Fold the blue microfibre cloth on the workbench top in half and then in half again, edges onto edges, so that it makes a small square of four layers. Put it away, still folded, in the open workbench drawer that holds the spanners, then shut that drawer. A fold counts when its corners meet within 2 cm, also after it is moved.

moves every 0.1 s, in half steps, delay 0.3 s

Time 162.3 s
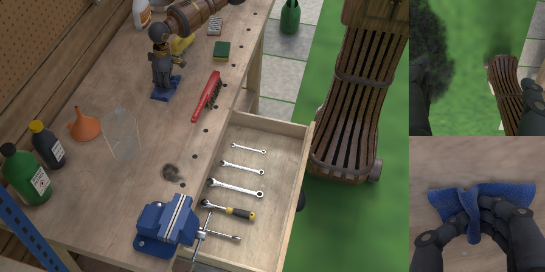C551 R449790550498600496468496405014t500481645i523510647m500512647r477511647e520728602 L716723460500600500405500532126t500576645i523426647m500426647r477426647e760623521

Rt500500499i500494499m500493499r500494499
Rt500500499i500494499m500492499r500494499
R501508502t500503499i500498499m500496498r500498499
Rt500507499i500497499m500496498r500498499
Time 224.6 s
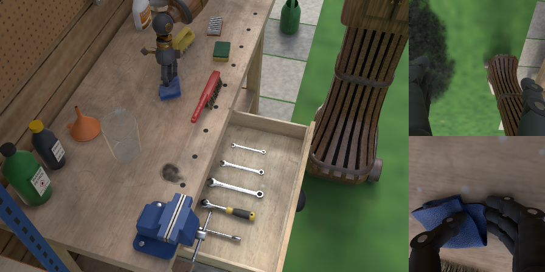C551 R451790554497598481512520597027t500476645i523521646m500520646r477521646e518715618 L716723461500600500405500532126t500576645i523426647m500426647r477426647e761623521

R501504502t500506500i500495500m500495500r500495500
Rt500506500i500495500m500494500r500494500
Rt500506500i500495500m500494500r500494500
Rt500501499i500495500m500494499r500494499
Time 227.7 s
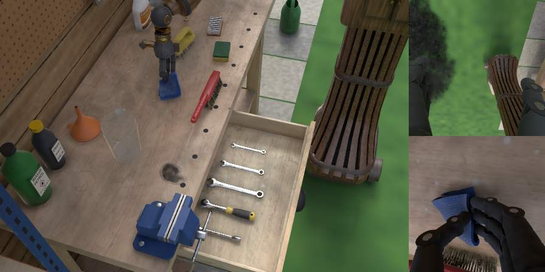C551 R451781552497598481512519597002t500482645i523501645m500502647r477499645e516706619 L716723461500600500405500532126t500576645i523426647m500426647r477426647e761623521

R513460471507496500500
R512454469509496499500
R514452468509496499500
R514452468
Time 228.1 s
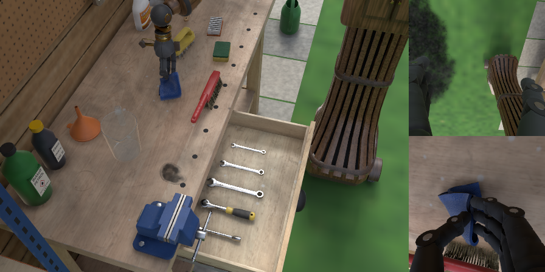C551 R453776549498599483511517598002t500483645i523501645m500502647r477499645e516708617 L716723461500600500405500532126t500576645i523426647m500426647r477426647e761623521

R514452468504496502500i500499500
R514450468502492503500
R516446464498492504500
R516446464496492505500
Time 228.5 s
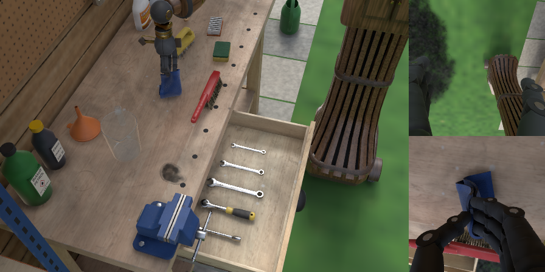C551 R455766543499599488509512599002t500483645i523501645m500502647r477499645e516714610 L716723461500600500405500532126t500576645i523426647m500426647r477426647e761623521

R516446464496492505500
R516448464496492505500
R516448464497492507500
R514450465499492506500
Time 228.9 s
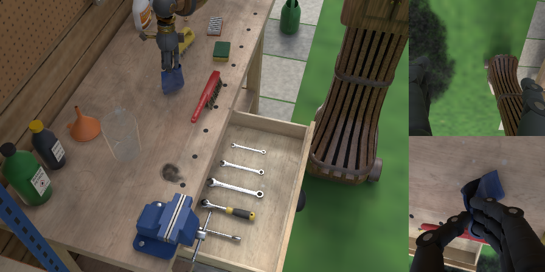C551 R458755535496599488503512599002t500483645i523500645m500502647r477499645e516716605 L716723461500600500405500532126t500576645i523426647m500426647r477426647e761623521

R514452468498492504500
R513460473498494504500
R509470481498496504500
R505484489
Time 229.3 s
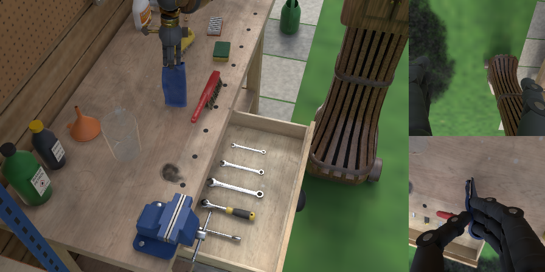C551 R461743528492599486497514599002t500483645i523500645m500502647r477499645e516718597 L716723461500600500405500532126t500576645i523426647m500426647r477426647e761623521

R500494497500498500500
hold
hold
hold
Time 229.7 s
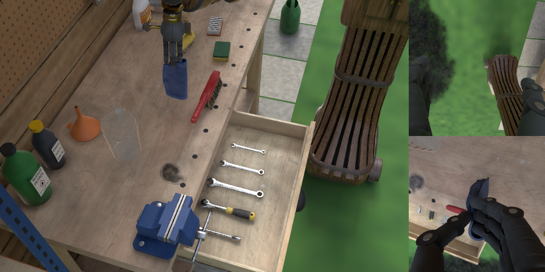C551 R463737523491598485493515599002t500483645i523500645m500502647r477499645e516718592 L716723461500600500405500532126t500576645i523426647m500426647r477426647e761623521

R501500502
hold
hold
hold
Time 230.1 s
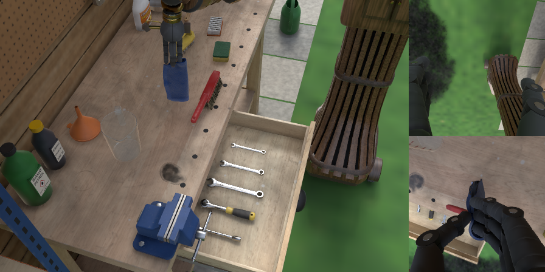C551 R463737523491598485492515599002t500483645i523500645m500502647r477499645e516719592 L716723461500600500405500532126t500576645i523426647m500426647r477426647e761623521

hold
hold
hold
hold
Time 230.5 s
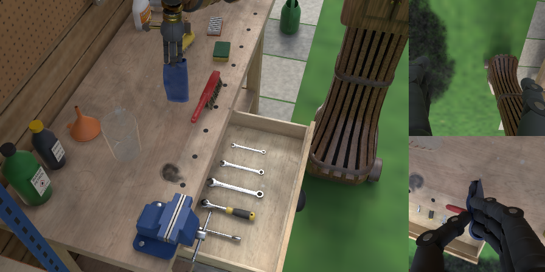C551 R463737523491598485492515599002t500483645i523500645m500502647r477499645e516718592 L716723461500600500405500532126t500576645i523426647m500426647r477426647e761623521

hold
hold
hold
hold
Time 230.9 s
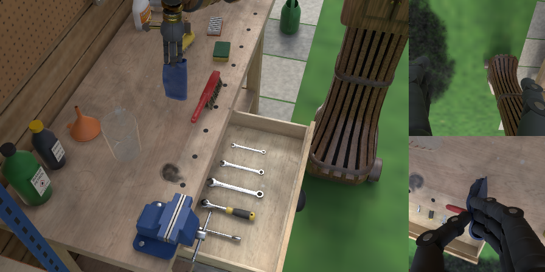C551 R463737523491598485492515599002t500483645i523500645m500502647r477499645e516718592 L716723461500600500405500532126t500576645i523426647m500426647r477426647e761623521

hold
hold
hold
hold
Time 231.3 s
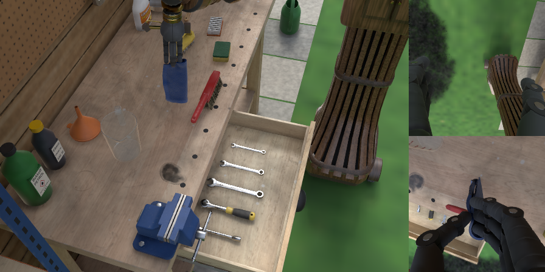C551 R463737523491598485492515599002t500483645i523500645m500502647r477499645e516718592 L716723461500600500405500532126t500576645i523426647m500426647r477426647e761623521

hold
hold
hold
hold
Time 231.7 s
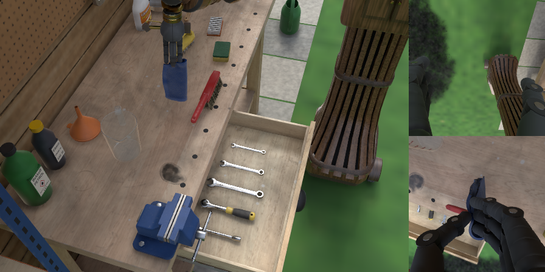C551 R463737523491598485492515599002t500483645i523500645m500502647r477499645e516718592 L716723461500600500405500532126t500576645i523426647m500426647r477426647e761623521

hold
hold
hold
hold
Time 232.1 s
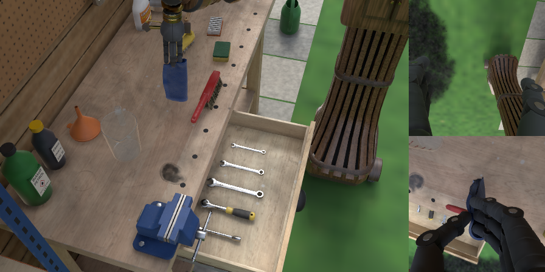C551 R463737523491598485492515599002t500483645i523500645m500502647r477499645e516718592 L716723461500600500405500532126t500576645i523426647m500426647r477426647e761623521

hold
hold
hold
hold
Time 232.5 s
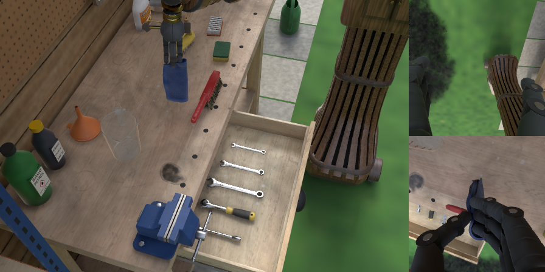C551 R463737523491598485492515599002t500483645i523500645m500502647r477499645e516718592 L716723461500600500405500532126t500576645i523426647m500426647r477426647e761623521

hold
hold
hold
hold
